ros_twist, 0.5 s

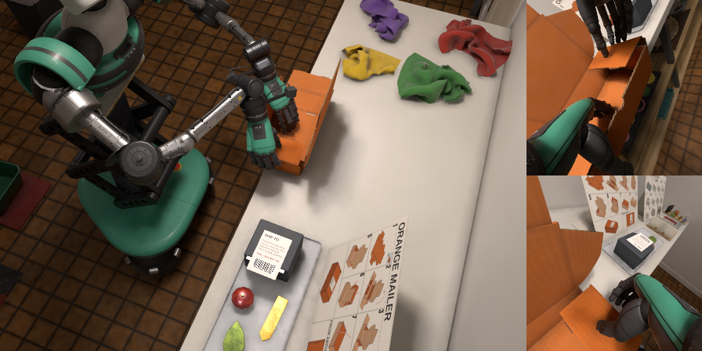R 580 -83 890, 22 23 -95, 34 -93 -14, 38, tips 23 14 125, 21 67 126, 4 67 125, -13 68 122, -27 70 109. L 516 97 819, 0 7 -100, -82 57 4, 96, tips 15 8 122, 21 -106 124, 4 -108 126, -12 -107 122, -28 -104 102. Base. Camera 818 -864 2073, -18 51 -84, 94 34 0

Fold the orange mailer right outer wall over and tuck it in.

right_twist: {linear: {x: -0.001, y: -0.001, z: -0.001}, angular: {x: 0.00, y: 0.00, z: 0.00}}
right_gripper: {position: 0.013}
right_thumb: {thumb_x: 0.003, thumb_y: 0.017, thumb_z: -0.006}
right_index: {index_x: -0.002, index_y: -0.013, index_z: -0.004}
right_middle: {middle_x: 0.000, middle_y: -0.010, middle_z: -0.003}
right_ring: {ring_x: 0.000, ring_y: -0.016, ring_z: 0.000}
right_little: {little_x: 0.000, little_y: -0.016, little_z: 0.000}
left_twist: {linear: {x: 0.000, y: 0.000, z: 0.000}, angular: {x: 0.00, y: 0.00, z: 0.00}}
left_gripper: {position: 0.085}
left_thumb: {thumb_x: 0.000, thumb_y: 0.000, thumb_z: 0.000}
left_index: {index_x: 0.000, index_y: 0.000, index_z: 0.000}
left_middle: {middle_x: 0.000, middle_y: 0.003, middle_z: -0.001}
left_ring: {ring_x: 0.000, ring_y: 0.000, ring_z: 0.000}
left_little: {little_x: 0.000, little_y: 0.000, little_z: 0.000}
cmd_vel: {linear: {x: 0.000, y: 0.000}, angular: {z: 0.000}}
